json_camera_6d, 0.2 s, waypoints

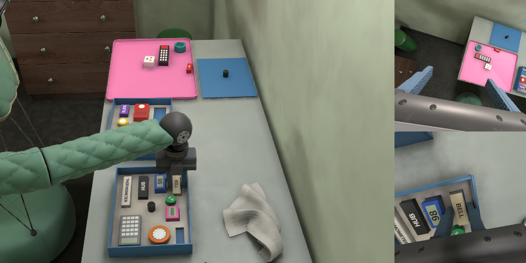R -61 151 1262, -2 76 65, 100 -3 6, 29. L -337 -797 1687, 41 65 64, 14 64 -75, 110. Base. Camera 966, 2 -76 -65
{"right": {"position": [-0.061, 0.151, 1.262], "rotation": [-0.062, -0.646, 0.761, 0.998, -0.026, 0.059], "gripper": 0.029}, "left": {"position": [-0.337, -0.797, 1.687], "rotation": [0.900, -0.399, -0.175, 0.139, 0.644, -0.752], "gripper": 0.110}, "base": [0.000, 0.000, 0.000]}

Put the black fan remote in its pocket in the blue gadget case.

{"right": {"position": [-0.060, 0.149, 1.260], "rotation": [-0.063, -0.647, 0.760, 0.998, -0.026, 0.060], "gripper": 0.029}, "left": {"position": [-0.337, -0.797, 1.687], "rotation": [0.900, -0.399, -0.175, 0.139, 0.644, -0.752], "gripper": 0.110}, "base": [0.000, 0.000, 0.000]}
